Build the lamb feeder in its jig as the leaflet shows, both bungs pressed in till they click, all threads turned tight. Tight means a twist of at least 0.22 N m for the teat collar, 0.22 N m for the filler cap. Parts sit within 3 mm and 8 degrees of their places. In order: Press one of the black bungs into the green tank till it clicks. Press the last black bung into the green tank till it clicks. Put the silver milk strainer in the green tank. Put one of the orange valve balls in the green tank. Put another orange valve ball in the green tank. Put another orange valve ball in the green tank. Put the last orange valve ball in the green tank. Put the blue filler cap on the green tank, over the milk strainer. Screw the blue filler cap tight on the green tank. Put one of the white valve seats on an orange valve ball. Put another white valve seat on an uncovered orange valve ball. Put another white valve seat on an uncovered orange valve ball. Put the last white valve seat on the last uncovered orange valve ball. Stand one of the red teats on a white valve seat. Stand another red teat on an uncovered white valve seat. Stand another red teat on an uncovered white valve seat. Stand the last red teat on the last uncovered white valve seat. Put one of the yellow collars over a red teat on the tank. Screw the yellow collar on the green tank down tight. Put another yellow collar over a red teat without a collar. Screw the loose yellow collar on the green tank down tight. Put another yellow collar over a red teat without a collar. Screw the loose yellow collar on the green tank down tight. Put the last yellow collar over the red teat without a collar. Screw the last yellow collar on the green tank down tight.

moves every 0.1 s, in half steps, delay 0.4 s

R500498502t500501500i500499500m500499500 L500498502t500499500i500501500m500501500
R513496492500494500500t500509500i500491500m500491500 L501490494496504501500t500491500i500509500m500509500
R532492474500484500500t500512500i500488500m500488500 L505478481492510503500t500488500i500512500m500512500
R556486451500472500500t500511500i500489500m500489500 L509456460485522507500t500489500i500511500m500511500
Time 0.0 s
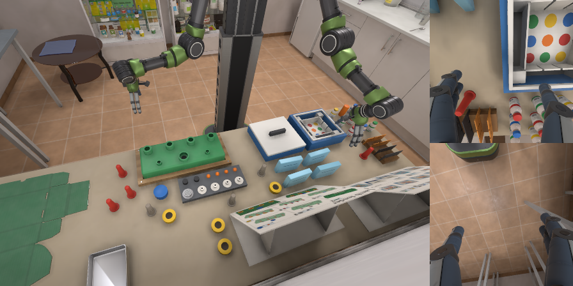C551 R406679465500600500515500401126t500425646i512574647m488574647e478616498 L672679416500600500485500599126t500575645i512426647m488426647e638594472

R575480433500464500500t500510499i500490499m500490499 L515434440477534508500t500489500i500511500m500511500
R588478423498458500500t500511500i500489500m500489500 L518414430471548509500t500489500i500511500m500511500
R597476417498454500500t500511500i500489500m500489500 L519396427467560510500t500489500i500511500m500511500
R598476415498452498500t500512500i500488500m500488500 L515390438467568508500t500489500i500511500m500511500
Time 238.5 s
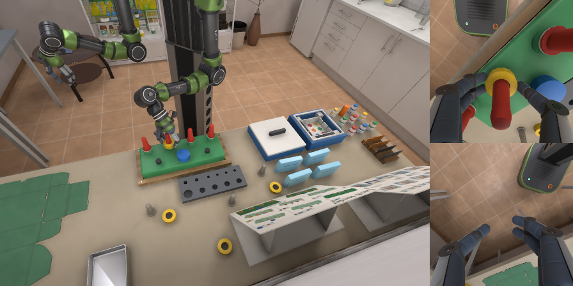C551 R324650465500600500599500485037t500472646i512527647m488526647e402631512 L457678394500600499588499452047t500533645i512469647m488469647e504630462

L500498502500628500500t500482496i500514497m500512497
L500498502498632500500
L500498502498634502500t500483496
L500498502498632502500m500513497
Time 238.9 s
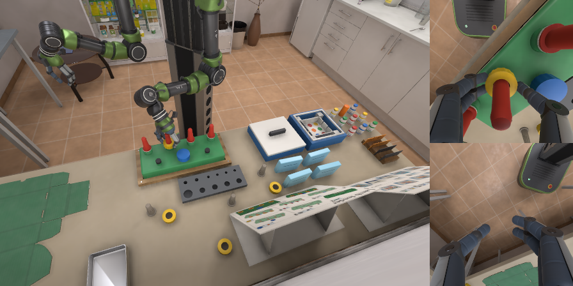C551 R324650465500600500599500485037t500472646i512527647m488526647e402631512 L457678394500600500575500434044t500531644i512470646m488471646e507629466

L500498502498630502500t500485496i500512497m500511497
L500498500496602503500t500493499i500506499m500505499
L500498498496564503500t500501500i500499500m500499500
L500498498496530503500t500502500i500498500m500498500
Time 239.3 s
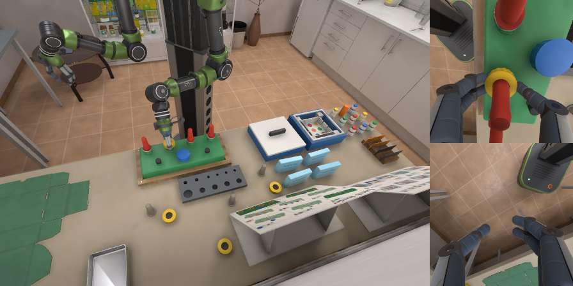C551 R324650465500600500599500485037t500472646i512527647m488526647e402631512 L456678395500600501511501401044t500531645i512470646m488471646e514627475

Lt500503500i500498500m500498500
L502498500500476500500t500503500i500498500m500498500
L502500502500436500500t500501500i500499500
L502500502500398500500
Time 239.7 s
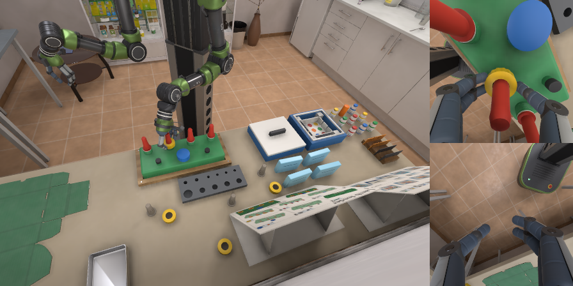C551 R324650465500600500599500485037t500472646i512527647m488526647e402631512 L456678395500600500458500409046t500532645i512468647m488469646e514626480

L502498500498378500500t500501500i500499500m500499500
L502496498498368500500
L500498500498364500500m500499500
L500498500500362498500t500501501m500499500
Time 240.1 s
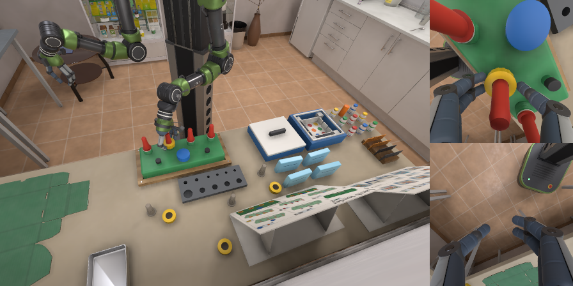C551 R324650465500600500599500485037t500472646i512527647m488526647e402631512 L456678395500600501475501403051t500534645i512466647m488467646e515626478

L500498502500362498500
L502498502500386498500t500496501i500505500m500505500
L502498502m500505500
Lt500495500i500505500
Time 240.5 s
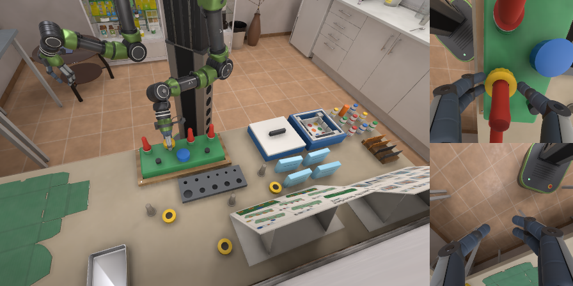C551 R324650465500600500599500485037t500472646i512527647m488526647e402631512 L457678395499600500546500411052t500535645i512465647m488466646e510629469

Lt500497499i500502499m500501500
L502500502502522500500t500490498i500507499m500506499
L500500502502564500500t500484495i500512497m500511497
L500500502502602500500t500483495i500513497m500512497
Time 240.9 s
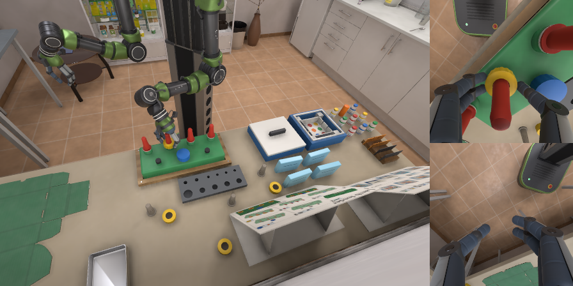C551 R324650465500600500599500485037t500472646i512527647m488526647e402631512 L456678395500600499587500451047t500533646i512468647m488469646e504630463

L500500502500622500500t500482495i500515497m500513497
L500498502498630500500
L500498502498632500500t500483496
L500498502498634500500
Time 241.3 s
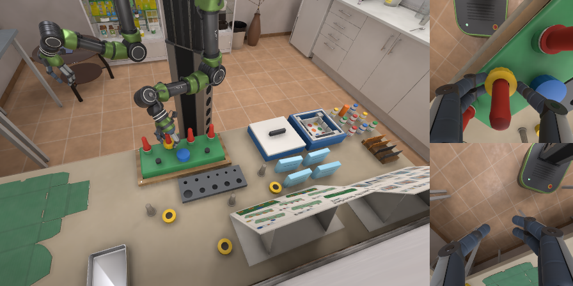C551 R324650465500600500599500485037t500472646i512527647m488526647e402631512 L457678395500600500578500437044t500531645i512469646m488471646e507630465

L500498502498632502500
L500498500496610503500
L502498500496570503500
L502498500496534503500t500485496i500514497m500512498
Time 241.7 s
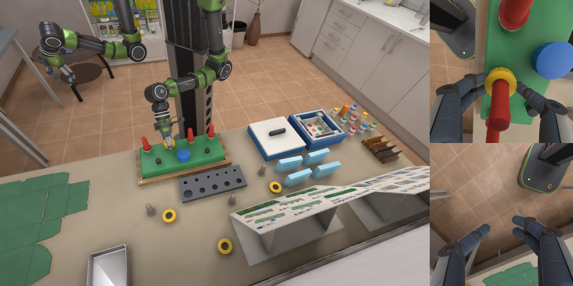C551 R324650465500600500599500485037t500472646i512527647m488526647e402631512 L456679395501600501516501401043t500531645i512470647m488471646e514627474

hold
Li500513497
hold
L500498500t500489498i500511498m500509498
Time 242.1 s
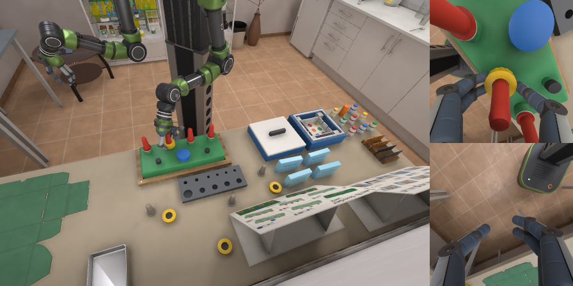C551 R324650465500600500599500485037t500472646i512527647m488526647e402631512 L456679395501600500460500408043t500530645i512469647m488471646e514626480

L500498500498502500500t500496499i500504499m500504499
L500498500500504500500t500501500i500499500m500499500
Lt500502500i500498500m500498500
L502498500500498500500t500503500i500497500m500497500
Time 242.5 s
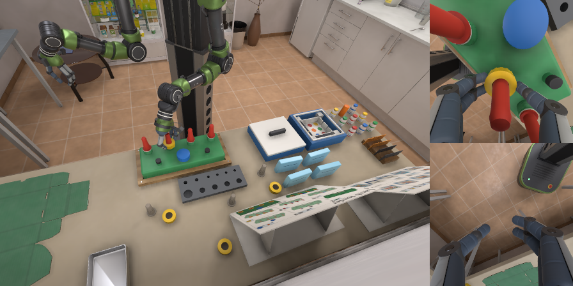C551 R324650465500600500599500485037t500472646i512527647m488526647e402631512 L456679395500600500458500409044t500530645i512469647m488470646e514625480

L502500502500466500500t500503500m500497500
L502500502500428500500i500498500
L502500502500394500500i500499500m500498500
L502498500498376500500t500501500
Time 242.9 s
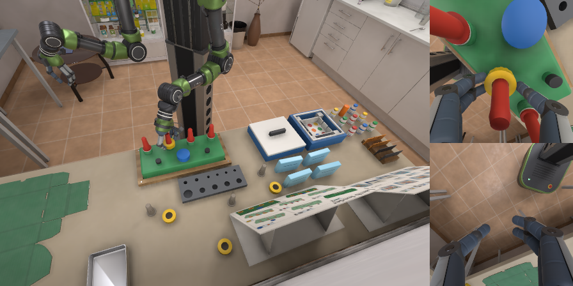C551 R324650465500600500599500485037t500472646i512527647m488526647e402631512 L456678395500600500457500410049t500533645i512466647m488468646e514626480

L502498500498368500500
L502498500498364498500
L502498500500362498500
L500498502500364498500t500499500i500502500m500501500
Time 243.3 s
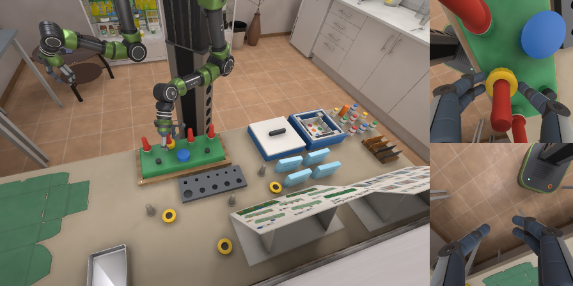C551 R324650465500600500599500485037t500472646i512527647m488526647e402631512 L456679395500600501504501400053t500535645i512465647m488466646e515627475

L500498502500394498500t500496500i500505500m500505500
hold
Lt500500501i500505500m500505500
L503500504502496500500t500498500i500502500m500501500
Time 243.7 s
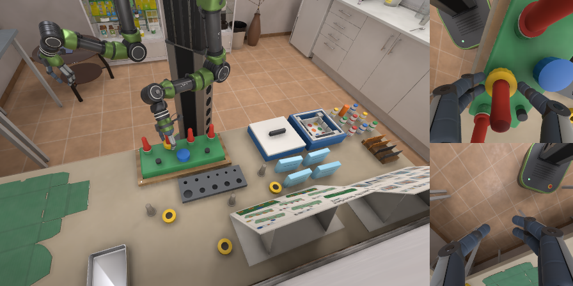C551 R324650465500600500599500485037t500472646i512527647m488526647e402631512 L457678395499600500573500431053t500535645i512465647m488465646e507629466

L503500504502530500500t500491498i500506498m500505499
L502500502502572500500t500483496i500511497m500510498
L500500502500608500500t500482495i500512497m500511497
L500500502500626500500t500482495i500514497m500513497
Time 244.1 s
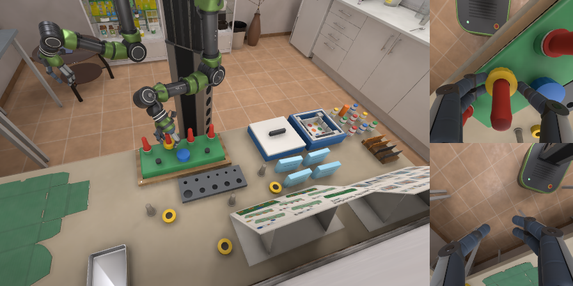C551 R324650465500600500599500485037t500472646i512527647m488526647e402631512 L456678395500600499588500453048t500534646i512469647m488470646e504630462

L500498502498632500500
L500498502498634500500t500483496
L500498502498634502500
L500498502498630502500t500484496
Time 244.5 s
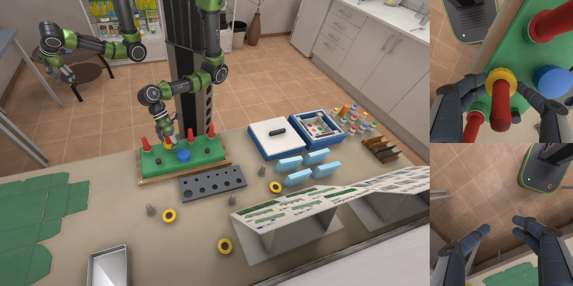C551 R324650465500600500599500485037t500472646i512527647m488526647e402631512 L456679395500600501556500417044t500531645i512470646m488471646e509629468

L500498500496606503500t500492499i500506499m500506499
L500498500496568503500t500501500i500499500m500499500
Lt500502500i500498500m500498500
Lt500503500i500498500m500498500
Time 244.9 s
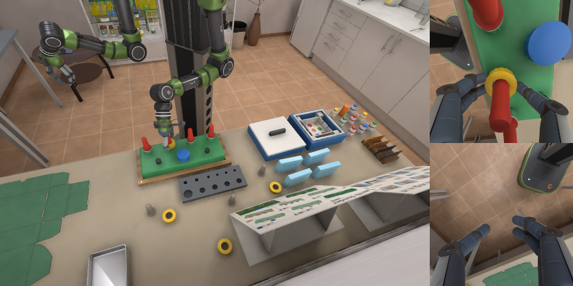C551 R324650465500600500599500485037t500472646i512527647m488526647e402631512 L456679395501600502484502401044t500531645i512470646m488471646e515626477

L502498500498480502500i500498500m500498500
L502500500500440500500
L502500502500402500500
L500500500500378500500i500499500m500498500
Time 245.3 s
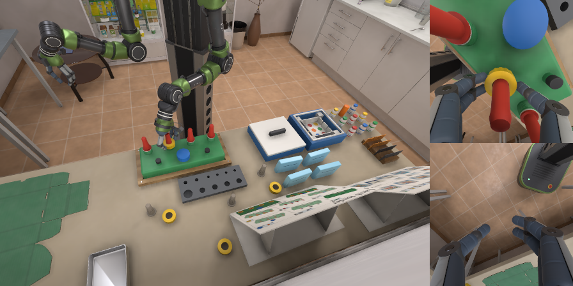C551 R324650465500600500599500485037t500472646i512527647m488526647e402631512 L456679395500600500456500410049t500533645i512467647m488468646e514626480

L500498498498368500500t500501500
L502498498498364498500
L502496500498362498500
L502498502500362498500
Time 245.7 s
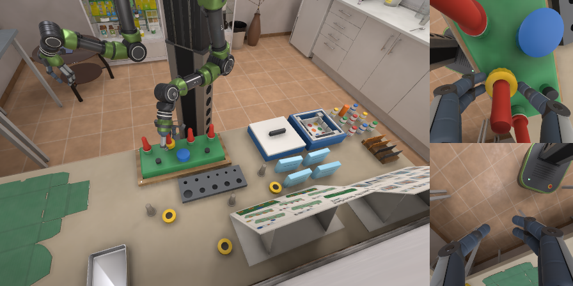C551 R324650465500600500599500485037t500472646i512527647m488526647e402631512 L456679395500600501498501400051t500535645i512466647m488467646e515627476

L502498502500384498500t500496501i500505500m500505500
L502498502502426498500
L502498502502468498500t500496500i500505500
Li500502500m500501500
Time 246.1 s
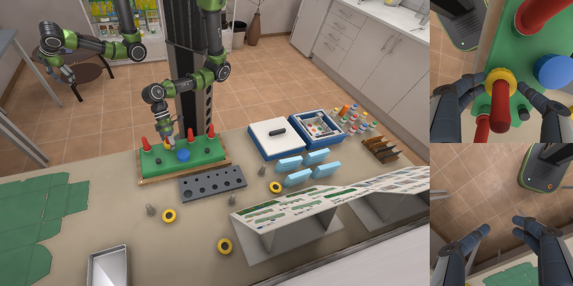C551 R324650465500600500599500485037t500472646i512527647m488526647e402631512 L457679395499600499569500427052t500535645i512466647m488466646e508629466

L500500502500518500500t500491498i500507499m500506499
L500500502500558500500t500485496i500512497m500511498
L500500502500598500500t500483495i500514496m500512497
L500498502500622500500t500482495i500515496m500513497
